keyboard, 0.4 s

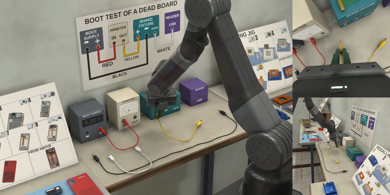R 21 880 1500, -13 94 33, 97 6 22, 11. Camera 968, -1 47 88, 100 3 0

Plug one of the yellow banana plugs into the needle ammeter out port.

> a56 f25 w14 q16 l3 x11
